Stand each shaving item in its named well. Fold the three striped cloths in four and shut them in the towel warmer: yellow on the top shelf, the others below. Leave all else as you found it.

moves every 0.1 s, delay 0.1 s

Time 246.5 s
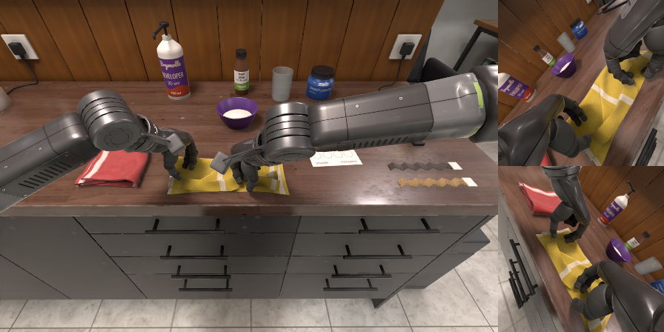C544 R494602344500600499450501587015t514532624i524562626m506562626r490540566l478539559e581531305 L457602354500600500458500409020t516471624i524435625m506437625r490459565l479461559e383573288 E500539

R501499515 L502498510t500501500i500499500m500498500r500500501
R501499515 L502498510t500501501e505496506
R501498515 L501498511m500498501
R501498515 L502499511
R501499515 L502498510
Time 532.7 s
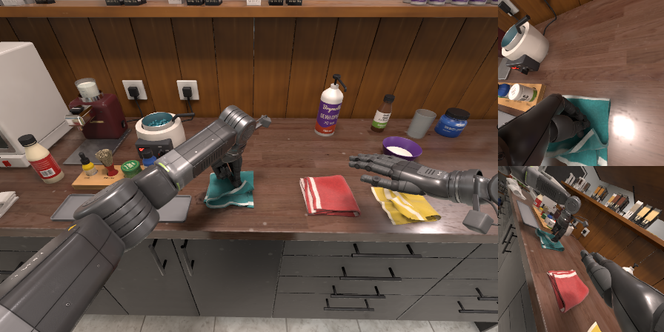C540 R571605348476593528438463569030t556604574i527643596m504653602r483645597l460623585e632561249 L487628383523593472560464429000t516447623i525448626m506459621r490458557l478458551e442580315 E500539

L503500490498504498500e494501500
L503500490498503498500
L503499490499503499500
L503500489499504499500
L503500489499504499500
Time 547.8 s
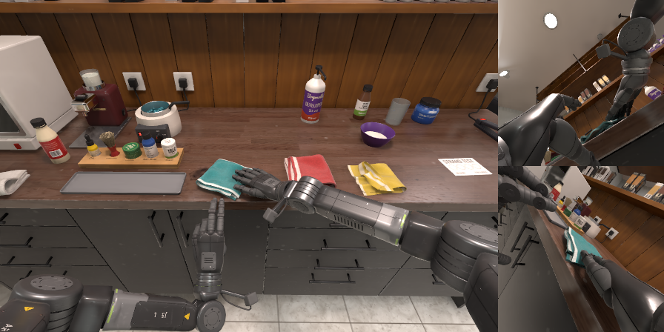C540 R500644381476593526436464568029t556604574i526642599m504654602r482645598l460623585e586591303 L476633355501512599500599488096t515512623i524394624m506394626r490460566l479461559e410611291 E500539

R502500498499497499500i501499499m501498501r500499500
R502501498499496499500i501499498m501499500
R501501498499496499500i501503494m501499500
R501500498499496499500i501503493m501498500
R501500497500496499500
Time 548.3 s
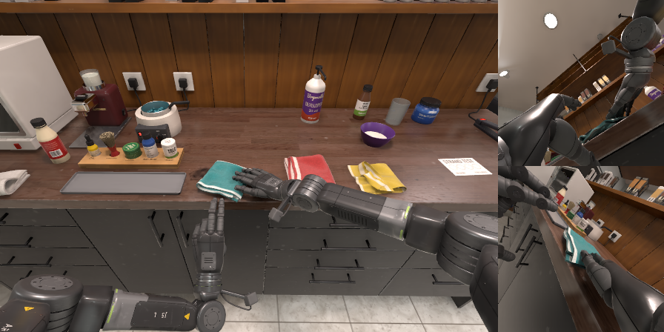C539 R501644381474593525432464564028t556604574i527642597m504652604r482644597l460623585e587587305 L476633355501512599500599488096t515512623i524394624m506394626r490460566l479461559e410611291 E500539

R501500497500496499500i500502499m501500497r501500501
R501500498499497499500i500502500m501501497
R501499499499497500500i500500502
R501499498500496500500i499497504r500499501
R501499497500496499500m501500501
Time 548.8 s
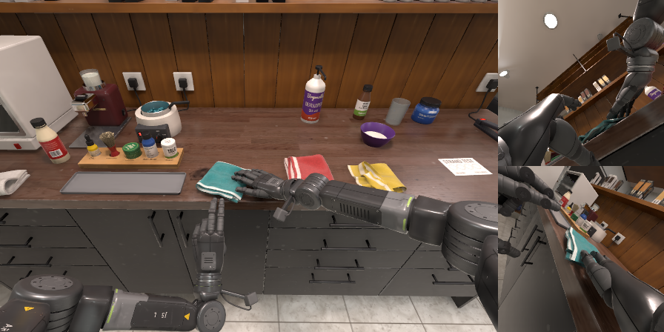C540 R501644381473594523428465560031t556604574i527646593m505654599r483645597l460623585e587582307 L476633355501512599500599488096t515512623i524394624m506394626r490460566l479461559e410611291 E500539

R501499497500497499500
R502500497499497500500i500499502m500499502
R502500497499496500500m500498504
R502500496500496500500m500497505
R501499496500496499500i500498502
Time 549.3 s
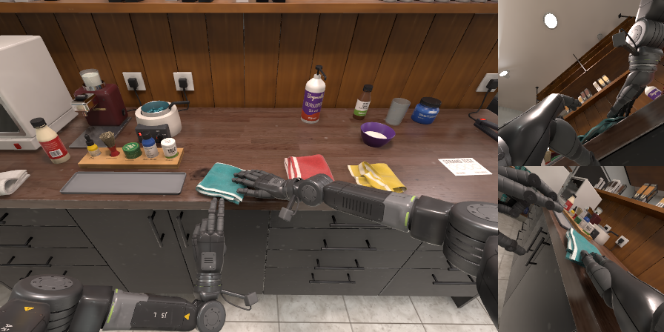C540 R502644380472594521425465556031t556604574i527644596m504654600r482645597l460623585e587583306 L476633355501512599500599488096t515512623i524394624m506394626r490460566l479461559e410611291 E500539

R501500495500497499500
R501500495500497499500
R501500494499496500500
R501500494499496500500
R501500493499496500500r500499501
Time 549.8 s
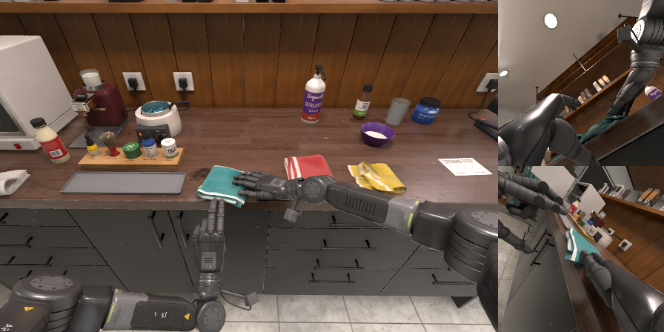C540 R503644378471594520422465551030t556604574i527643597m504653602r482645597l460623585e589586304 L476633355501512599500599488096t515512623i524394624m506394626r490460566l479461559e410611291 E500539

R501500493500496499500
R501500493500496499500m501499501
R501500494500497499500
R502500494499497499500
R502500494499496499500
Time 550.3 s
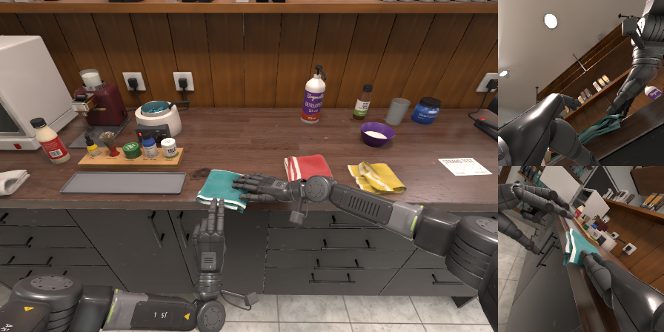C540 R503644375469593518419464546030t556604574i527643597m504653602r482645597l460623585e590588303 L476633355501512599500599488096t515512623i524394624m506394626r490460566l479461559e409611291 E500539

R501500493500496500500
R501500494500497500500i501499500
R501500495500498499500
R500500496500498499500
R500500497
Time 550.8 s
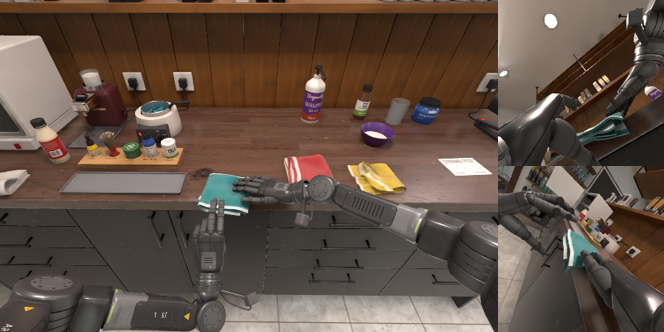C540 R504644373468593516416464542029t556604574i527643597m504653602r482645597l460623585e591590301 L476633355501512599500599488096t515512623i524394624m506394626r490460566l479461559e409611291 E500539

Ri500499502
hold
Ri500499502
hold
Ri500500501r501499501
hold
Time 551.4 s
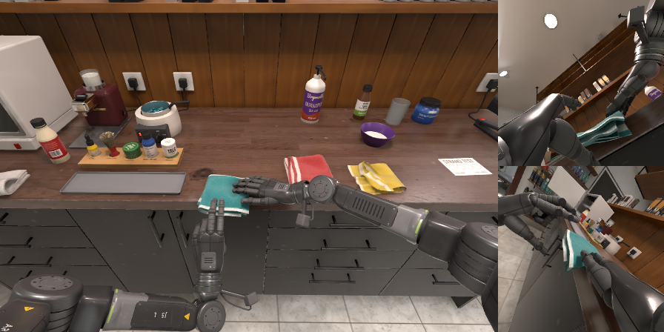C540 R504644372468593516416464541030t556604574i527643597m505653602r482645597l460623585e591590301 L476633355501512599500599488096t515512623i524394624m506394626r490460566l479461559e409611291 E500539

R500500498499499499500
R500500496
R499500494499499499500i500499500
R499500494499498500500
R500500495i500500499
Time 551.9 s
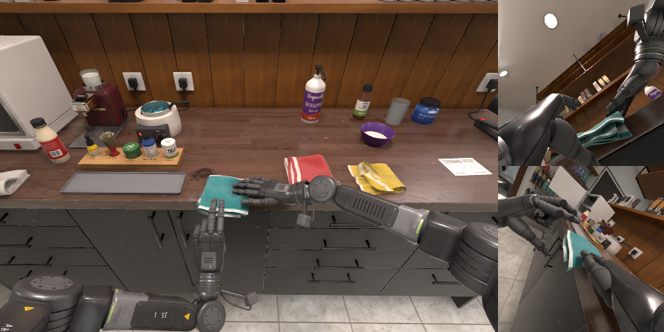C540 R504644371468594515416465540030t556604574i527643597m505654602r483645597l460623585e592590301 L476633355501512599500599488096t515512623i524394624m506394626r490460566l479461559e410611291 E500539

Ri500501497m500498501r500500501
R500501498i500499499
Ri500500498
Ri500500498r500500499
Ri500500497m500498502
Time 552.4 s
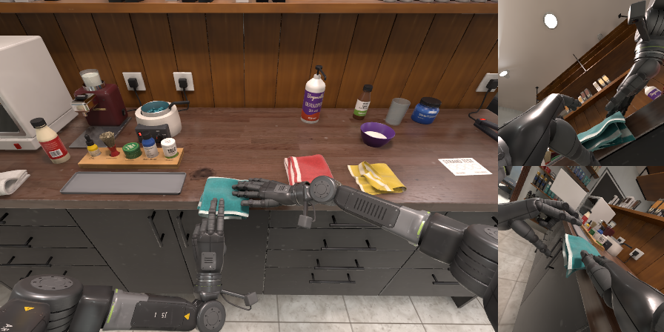C539 R504644370467593514415464539029t556604574i526641600m504653601r483645597l460623585e592590300 L476633355501512599500599488096t515512623i524394624m506394626r490460566l479461559e410611291 E500539

Ri501502495m500498503r499501498
Ri501504491r500501498
Ri501504493m500499502r500501498
Ri501503496
Ri500498505r500502496 L500500501
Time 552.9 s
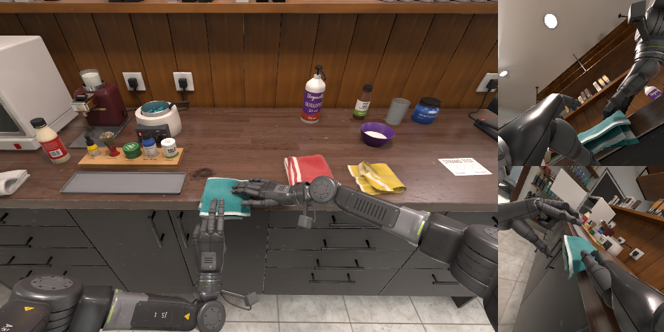C539 R504644370467593514415464539031t556604574i527646591m504653602r482644599l460623585e592590300 L476633355501512599500599488096t515512623i524394624m506394626r490460566l479461559e409611291 E500539

Rm501499502r500502496 L499501503
Ri499497506r500502495 L499503506
L499504508
Rm500499501r499502494 L499504510
Rm501500500r499500498 L499502511
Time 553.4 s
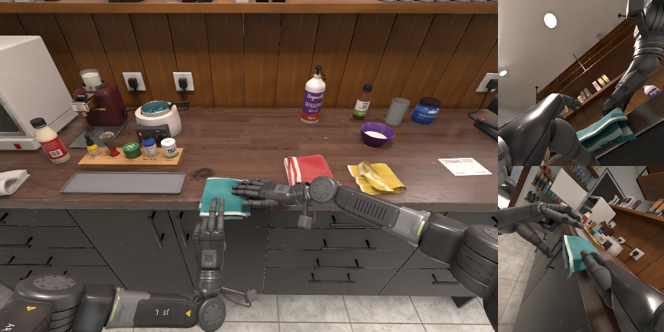C539 R504644370467593514415464539030t556604574i527644596m505654602r482646595l460623585e592590300 L476635357501512599500599488096t515512623i524394624m506394626r490460566l479461559e411612291 E500539

Ri500499501m500499500r500501500 L499500512
Rm500498502r500498505 L499499512
R500500500500500499500 L499499512
Ri500499501 L499499512
R500500499 L499499511
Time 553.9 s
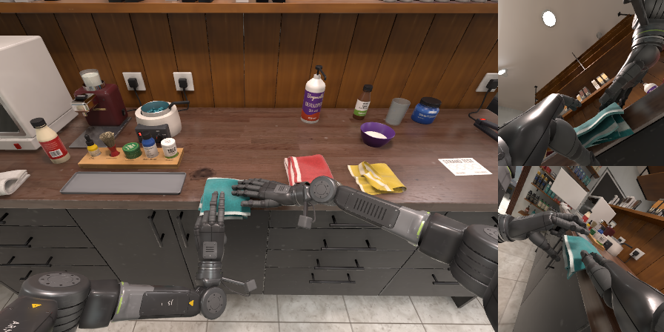C540 R504644370468594514415465539030t556604574i527644596m505654601r482646596l460623585e592590300 L475636364501512599500599488096t515512623i524394624m506394626r490460566l479461559e413612292 E500539

Rm500498502r501499502 L499499509
Ri499499501 L499499506
Rm500498502r501498502 L499499505
Rr500499501
Rr500499501
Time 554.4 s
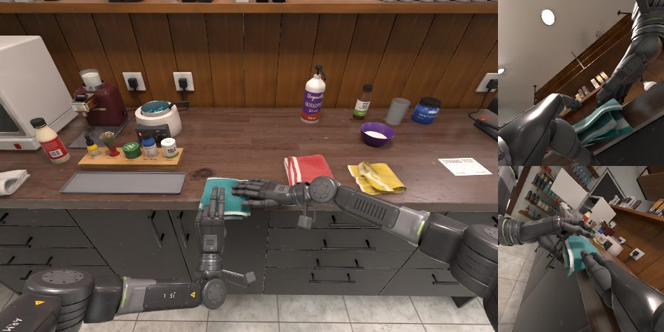C540 R504644370468594514415465539030t556604574i527644597m504654601r482645597l460623585e592590300 L475636368501512599500599488096t515512623i524394624m506394626r490460566l479461559e414611293 E500539

L500498499
Ri499499502r501498502
Rm500498503
hold
Ri500499500m500497503
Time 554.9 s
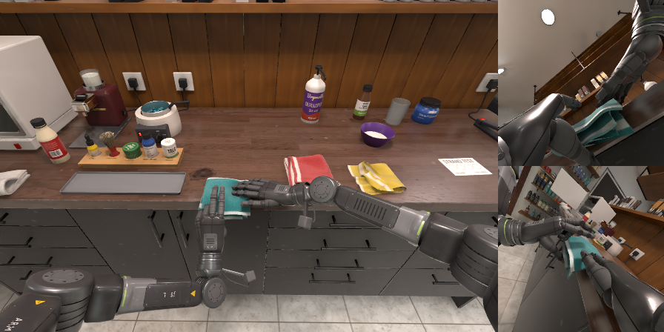C540 R504644370468594514415465539030t556604574i526644597m504654602r483645598l460623585e592590300 L475636369501512599500599488096t515512623i524394624m506394626r490460566l479461559e414611293 E500539

Ri500500499 L500499499
Ri500499500r500499501
hold
Rm500498502
hold
Rr500499501
hold
L500499499
Rm500499502 Lt500494501i500507501m500504499
L500498499t500493501i500508501m500505499
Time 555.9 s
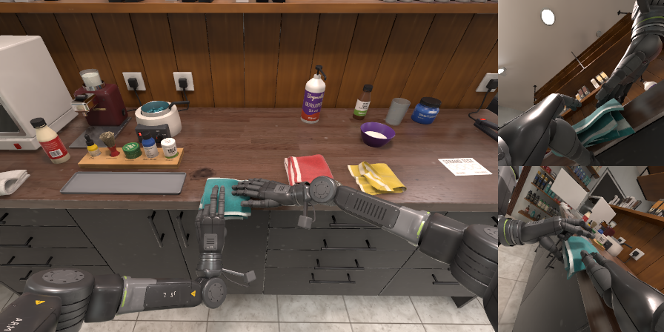C540 R504644370468594514415465539030t556604574i527643596m504653602r483645597l460623585e592590300 L475636368501512599500599488096t515512623i524394624m506394626r490460566l479461559e414611293 E500539

L500497499t500492502i500507501m500504500
Ri500499502m500498502 L500496499t500495501i500505500m500506500
Li500505500m500506500
L499497500i500504500m500505500
L499497500i500505500m500505500
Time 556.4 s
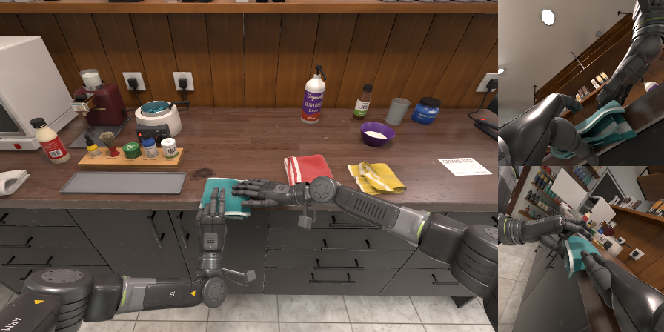C540 R504644370468593515415464539030t556604574i527643597m504653602r483645597l460623585e592590300 L475635368501512599500599488084t515504625i524406625m506403625r490460566l479461559e414611293 E500539

Li500505500m500505500
Rr499499502 Lt500500499i500504500m501505500
Lt500497499i500505500m501505500
Ri500499500 Lt500496500i500505500m500505500
Rr500499501 Lt500495500i500505500m500505500
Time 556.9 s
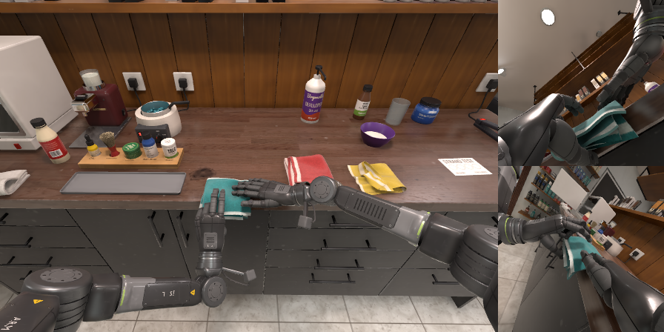C539 R504644370468593515415464539030t556604574i527643597m504653602r482645598l460623585e592590300 L475634369501512599500599488073t515501624i524414625m507411625r490460566l479461559e413610293 E500539

Rr500500499 Lt500495500i500505500m500505500
Ri500500501r500499500 Lt500495500i500505500m500505500
Lt500495500i500505500m500505500
Lt500495500i500505500m500505500
Lt500495500i500505500m500505500
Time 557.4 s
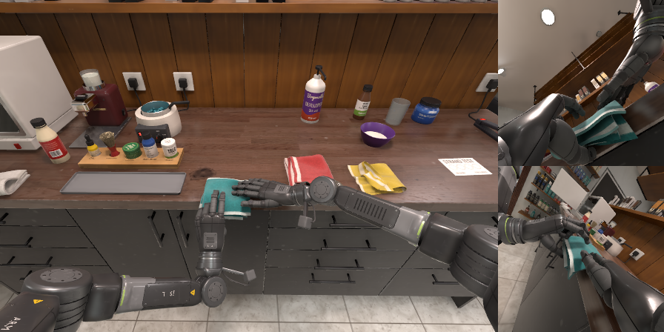C540 R504644370468593515415465539030t556604574i527644597m504653602r482645597l460623585e592590300 L475634369501512599500599488058t515494624i524422626m506419625r490460566l479461559e413610293 E500539

Lt500495500i500505500m500505500
Rr500499502 Lt500495500i500505500m500505500
Lt500495500i500505500m500505500
Rr501499502 Lt500495500i500505500m500505500
Lt500495500i500505500m500505500
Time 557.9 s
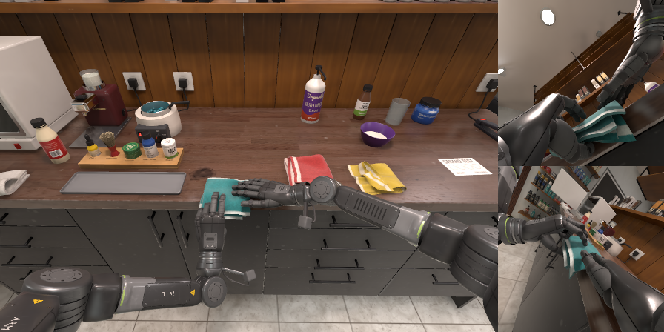C539 R504644370468593515415464539030t556604574i527644597m504653602r482645597l460623585e592590300 L475634369501512599500599488043t515486624i524430626m506427625r490460566l479461559e413610293 E500539

Lt500495500i500505500m500505500
Lt500495500i500506500m500505500
Ri500499500 Lt500495500i500506500m500505500
Lt500495500i500506500m500505500
Ri500499500r500498501 Lt500495500i500506500m500505500
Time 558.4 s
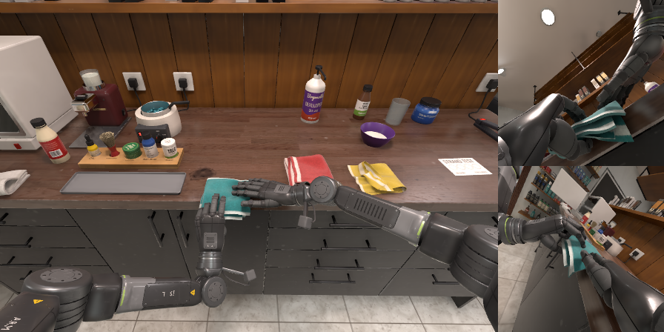C540 R504644370468593515415464539030t556604574i527643597m504653602r483645598l460623585e592590300 L475634369501512599500599488028t515479624i524438626m506435625r490460566l479461559e413611293 E500539

Lt500494500i500507500m500505500
Ri500499501 Lt500494500i500507499m500505500
Lt500494500i500508499m500505500
Ri500499502r500499501 L500499499t500494500i499508499m500506500
Lt500493500i499508499m500506500
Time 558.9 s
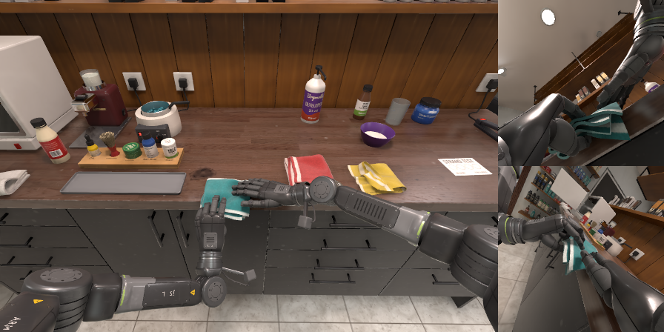C539 R504644370468594515415465539030t556604574i527643596m504653602r482644597l460623585e592590300 L475634369501512599500599488014t515472625i525444627m506441626r490460566l479461559e413610294 E500539

Rm500498501 Lt500493499i499503498m500507499
Lt500491499i499502499m500508499
Lt500496499i499501499m500508499
Rr500500501 Lt500487496i498509497m499507496
Rm500498503 Lt502474491i496516494m498512492r500500497l500500498
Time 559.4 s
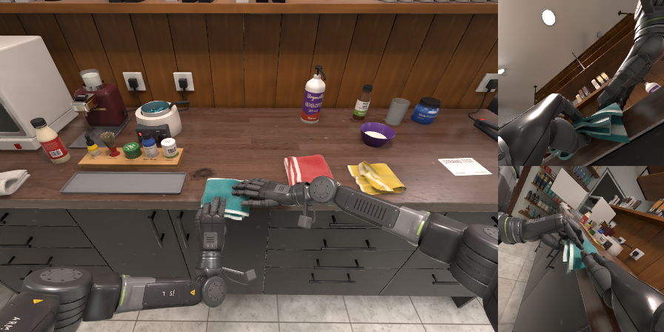C539 R504644370468594515415465539029t556604574i527643597m504653601r482644597l460623585e592590301 L475634369501511599500599489010t515471626i524447626m507446628r490460566l479461559e413610294 E500539

Lt503464485i494520491m498517489
Lt504464485i494520491r500500497l501500497
Rm500499502 Lm499517491r500500497
Lr500500497l501499498
Lr500500497l500500498
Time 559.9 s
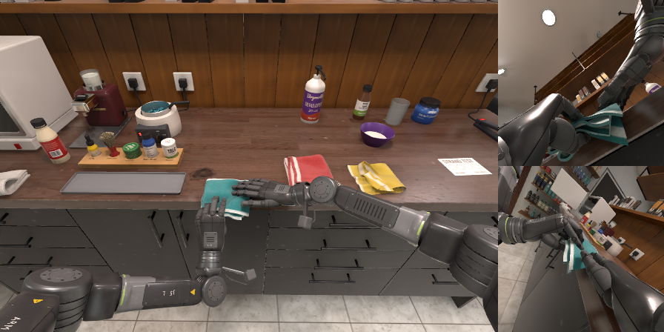C539 R504644370468593515415464539030t556604574i527643597m504654602r482645597l460623585e592590300 L475633369501511599500599489005t515468625i524448626m505446626r490460562l479460556e413610294 E500539

Ri500500501 Lr500500497l500500498
Ll500500498
R501497499r500499501 Lr500499497l500499498
R502493499i500499500 Ll500499498
R504488499
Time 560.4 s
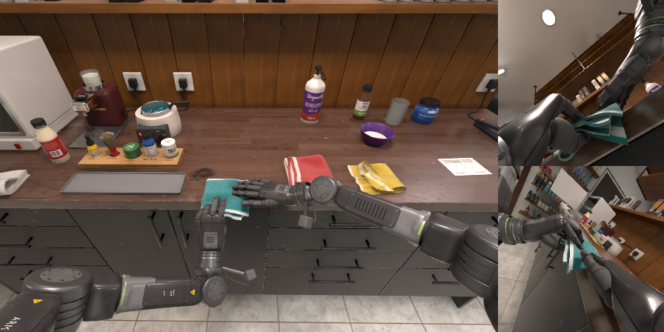C539 R505643370468594514415465539030t556604574i527644597m504653602r482645598l460623585e592590300 L475634369501511599500599489005t515468625i524448626m506447626r490460558l479459553e413610294 E500539

R505484498i500500499 Lr499499499l500499499
R507480497500501499500m501500500 Ll500499499
R508478497m500501499r500500499 Lr499498499
R511478498500501500500 L499498500
R513479498500501500500r500501499 L499494500e497494504
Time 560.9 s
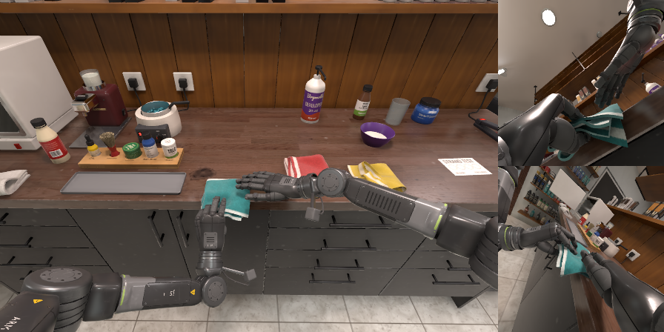C539 R508635369469594515415466540029t556604574i527643597m505653603r482644598l460623585e596585300 L475634369501511599500599489005t515468625i524448626m506447626r490458556l478458551e413610294 E500539

R515480497500501500500 L499488501499499500500
R516481497500502500500 L499483502
R516482497e513488494 L499479502499500500500
R516482498500502500500 L499476502
R517483498 L499475503
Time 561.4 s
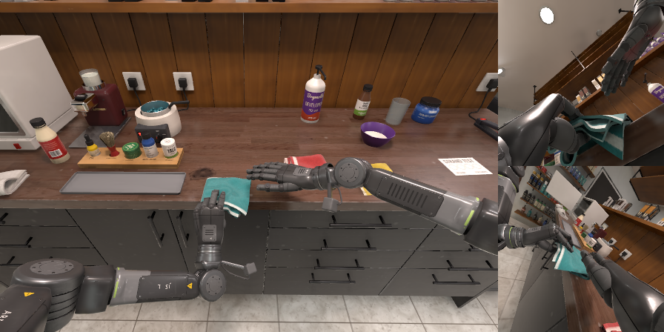C540 R516626368469594516416466542030t556604574i527643597m504653602r482645597l460623585e603579296 L475626369500513599500599487005t515468625i524448626m506447626r490457556l478458551e410607295 E500539

R517483497500502500500 L499475505
R517483498 L499476506500500501500
R517482498500502500500 L499475506e494486506
R516482498 L499476506499500500500e494486506
R516482497500502500500 L500475506e495487506
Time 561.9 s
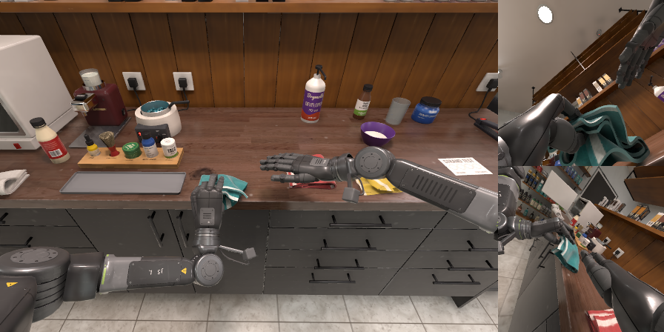C540 R525618368470594517418465545030t556604574i527643597m504653602r482645597l460623585e609575292 L475614372500514599499599486005t515468625i524448626m506447626r490457556l478458551e406601297 E500539

R517483497 L499476506e495488505
R517482498500502500500 L499476506500500500500
R515484498 L499476506
R512487498 L499477506
R508490498500501500500 L499478505499500500500
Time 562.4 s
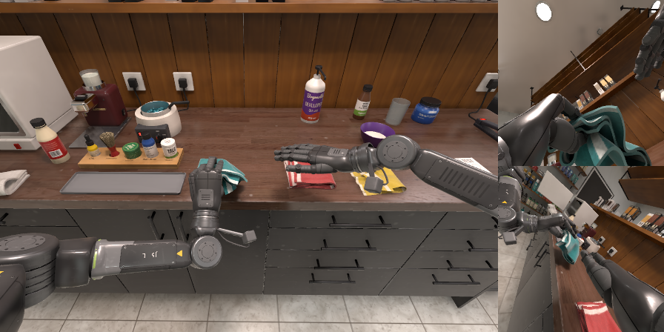C540 R534610367470594517419465547030t556604574i527643597m504653602r482645597l460623585e614571287 L475603376500515599500599485005t515468625i524448626m506447626r490457556l478458551e404595300 E500539

R506492499 L498481505
R503495499 L499486503
R501497499 L499489502
hold
L499497500
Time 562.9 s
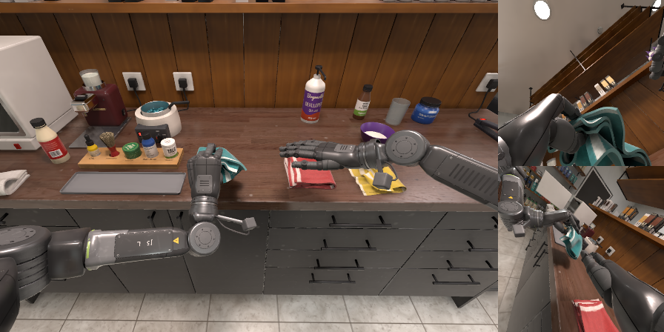C540 R536607367470594518419465548030t556604574i527643597m504653602r482645597l460623585e616570286 L474596379500516599500599484005t515468625i524448626m506447626r490457556l478458551e402592301 E500539

hold
hold
hold
hold
hold
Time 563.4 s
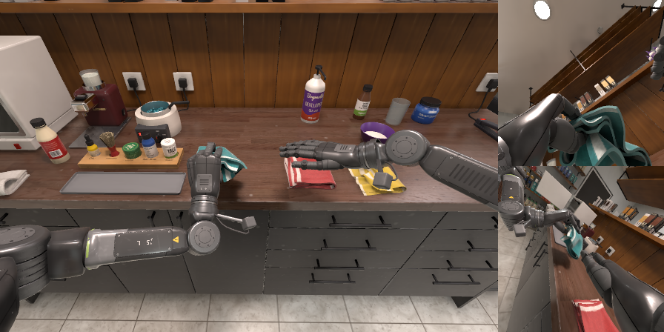C540 R536607367470594518419465548030t556604574i527643597m504653602r482645597l460623585e616570286 L474595379500516599500599484005t515468625i524448626m506447626r490457556l478458551e402591301 E500539

R498499498
hold
R499499499
hold
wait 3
R496498495 L496497496e497496500
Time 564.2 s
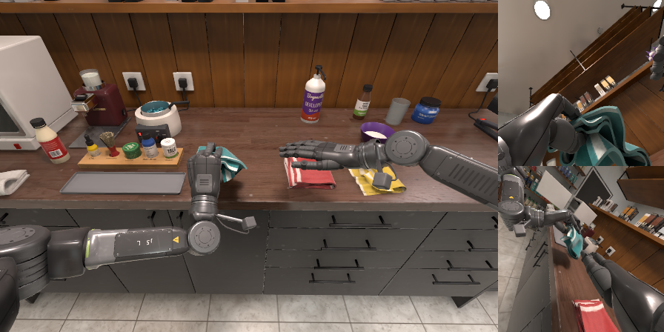C540 R536607367470594518419465548030t556604574i527643597m504653602r482645597l460623585e616570286 L474595379500516599500599484005t515468625i524448626m506447626r490457556l478458551e402591301 E500539

R492497490 L492494493e492494499
R486495484 L487491489
R482495479e503491498 L483489487
R481494477e503491497 L481487485
R481494477e502493498 L480488485
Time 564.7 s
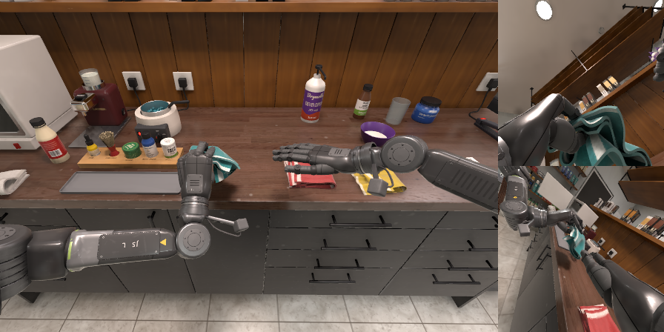C540 R530606360470594518419465548030t556604574i527643597m504653602r482645597l460623585e617568285 L469592374500516599500599484005t515468625i524448626m506447626r490457556l478458551e397589299 E500539

R480494477e502493499 L481489485
R481495478e501494500 L482489486501500500500
R481494478 L482488485
R481494478 L482487485
R483495479 L484490487
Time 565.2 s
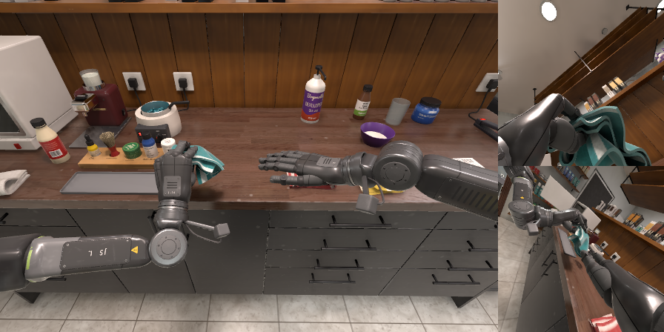C540 R521604349470594518419465548030t556604574i527643597m504653602r482645597l460623585e618565284 L460587367500515599500599485005t515468625i524448626m506447626r490457556l478458551e387585293 E500539

R486496483 L487491490
R490497488 L490493492
R494498492 L493495494
R497498495
L499498498
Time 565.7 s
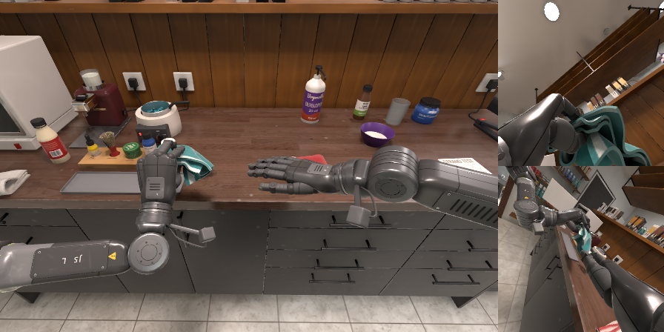C539 R516602343470594518419465548030t556604574i527643597m504653602r482645597l460623585e618564285 L455583363500515599500599485005t515468625i524448626m506447626r490457556l478458551e381582288 E500539

hold
hold
hold
hold
hold
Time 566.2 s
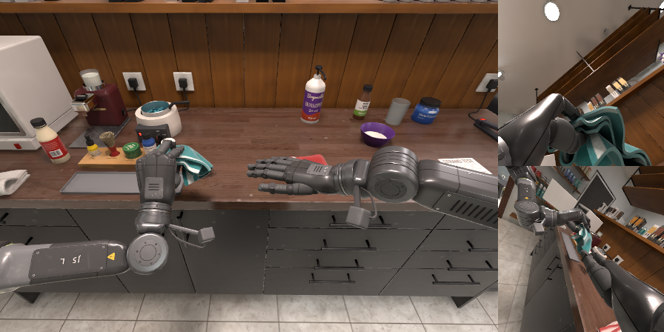C539 R515602343470594518419465548030t556604574i527643597m504653602r482645597l460623585e617564285 L455583363500515599500599485005t515468625i524448626m506447626r490457556l478458551e381582288 E500539

hold
R501499499
hold
hold
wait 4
B500501500
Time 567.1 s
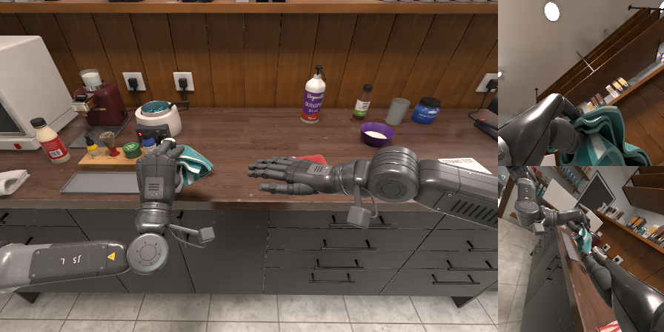C539 R516602343470594518419465548030t556604574i527643597m504653602r482645597l460623585e618564285 L455583363500515599500599485005t515468625i524448626m506447626r490457556l478458551e381582288 E500539

B500506500
L500499499 B500512500
R497499499 B501519500
B501526500
B501533499
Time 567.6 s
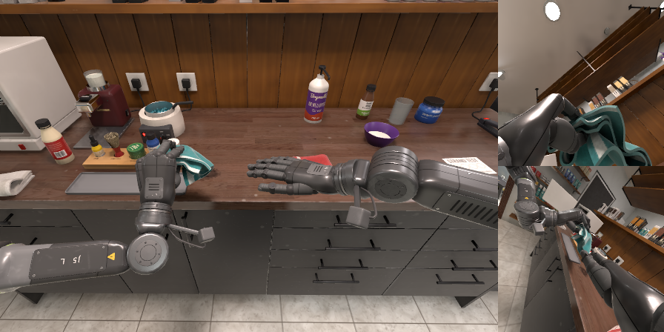C539 R515602343470594518419465548030t556604574i527643597m504653602r482645597l460623585e618564285 L454583363500515599499599485005t515468625i524448626m506447626r490457556l478458551e381582288 E500539

B502539499
B502544499
B502549500
B502554499
B502558499
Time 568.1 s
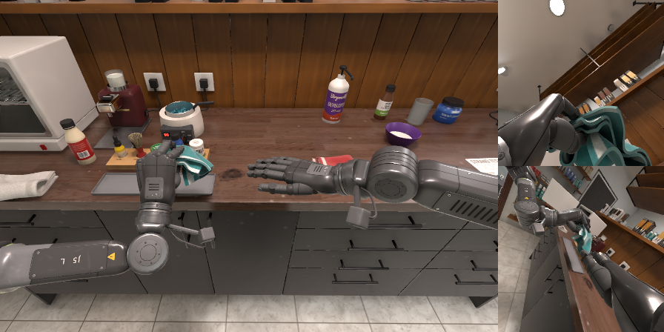C539 R515602343470594518419465548030t556604574i527643597m504653602r482645597l460623585e620564285 L454583363500515599500599485005t515468625i524448626m506447626r490457556l478458551e383582288 E500539

B502562499
B503564500
B503568499
B503570499
B503570499
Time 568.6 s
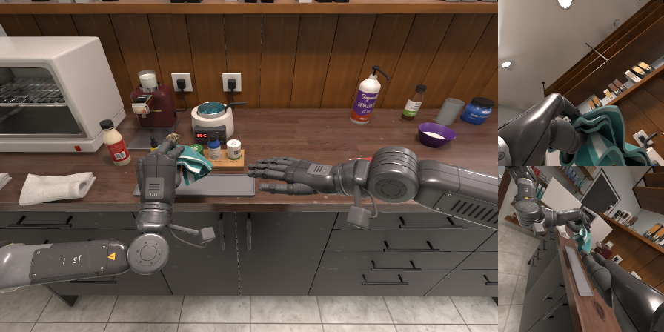C540 R515602343470594518419465548030t556604574i527643597m504653602r482645597l460623585e621564285 L455583363500515599500599485005t515468625i524448626m506447626r490457556l478458551e384582288 E500539

B503571499
B503571499
B503570499
B503569499
B502567499
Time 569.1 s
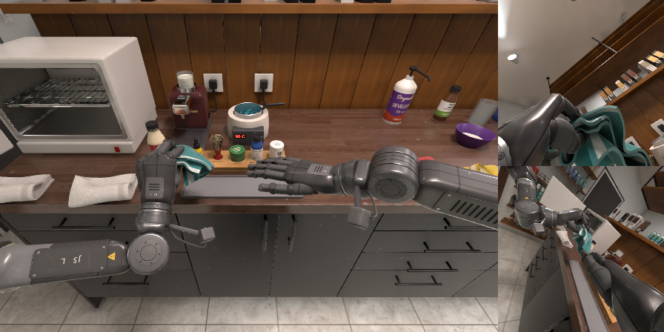C539 R516602343470594518419465548030t556604574i527643597m504653602r482645597l460623585e621564285 L455583363500515599500599485005t515468625i524448626m506447626r490457556l478458551e385582288 E500539

B502563499
B502561499
B503557500
B502553500
B502548499
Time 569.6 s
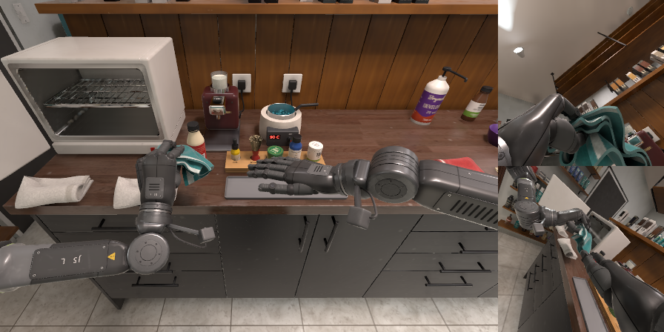C539 R516602343470594518419465548030t556604574i527643597m504653602r482645597l460623585e621564285 L455583363500515599500599485005t515468625i524448626m506447626r490457556l478458551e384582288 E500539

B502542499
B502537500
B501531500
B501525500
B501518499
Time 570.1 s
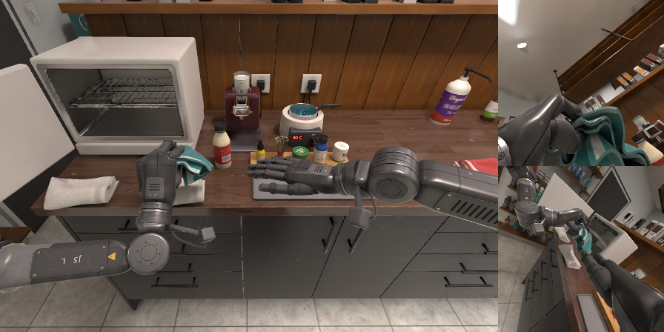C540 R516602343470594518419466548030t556604574i527643597m504653602r482645597l460623585e620564285 L455583363500515599500599485005t515468625i524448626m506447626r490457556l478458551e383582288 E500539

B500511500
B500505500
B506506500
B516514500
L498500502500500499500 B527525500
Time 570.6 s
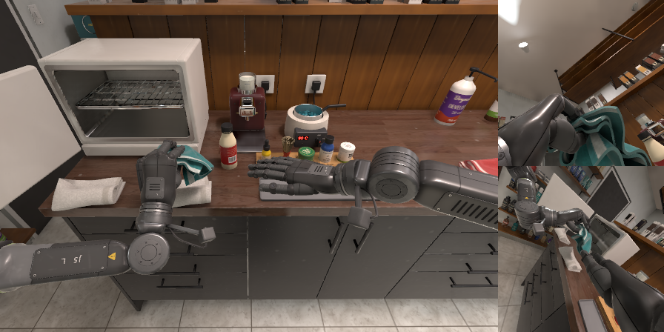C539 R515602343470594518420465548030t556604574i527643597m504653602r482645597l460623585e617564286 L455583364500515599499599485005t515468625i524448626m506447626r490457556l478458551e381582289 E500539

L493503506 B536534500
B542540500
B544542500
B543541500
B539537500
